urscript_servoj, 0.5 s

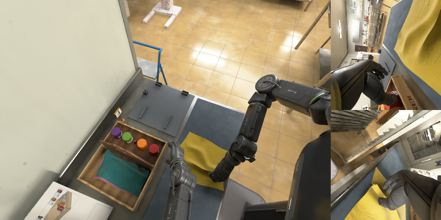R joints 48 42 -99 129 21 -45 0, 297 -6 26, 34 4 -94, -10 100 0, 20, tips 12 23 104, 18 56 106, 3 56 105, -11 56 102, -23 57 92. L joints 69 42 -97 111 31 -34 0, 510 41 102, 58 3 -82, -10 99 -3, 50, tips 12 -8 104, 18 -70 106, 3 -71 105, -11 -71 102, -23 -73 92. Torso joints 842. Base. Camera 391 239 857, 29 -44 -85, -86 -51 -3
servoj([0.8385, 0.7334, -1.7312, 2.2535, 0.3731, -0.7915, -0.0023]) # right
rq_move(192) # right
set_thumb([0.012, 0.023, 0.104]) # right
set_index([0.018, 0.056, 0.106]) # right
set_middle([0.003, 0.056, 0.105]) # right
set_ring([-0.011, 0.056, 0.102]) # right
set_little([-0.023, 0.057, 0.092]) # right
servoj([1.2069, 0.7304, -1.6983, 1.9427, 0.5385, -0.5959, -0.0027]) # left
rq_move(98) # left
set_thumb([0.012, -0.008, 0.104]) # left
set_index([0.018, -0.070, 0.106]) # left
set_middle([0.003, -0.071, 0.105]) # left
set_ring([-0.011, -0.071, 0.102]) # left
set_little([-0.023, -0.073, 0.092]) # left
set_torso([0.842])
set_base([0.000, 0.000, 0.0000])

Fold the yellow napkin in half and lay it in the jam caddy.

servoj([0.8272, 0.7283, -1.7335, 2.2357, 0.3623, -0.7796, -0.0037]) # right
rq_move(191) # right
set_thumb([0.012, 0.024, 0.104]) # right
set_little([-0.023, 0.058, 0.092]) # right
set_base([0.000, 0.000, -0.0001])
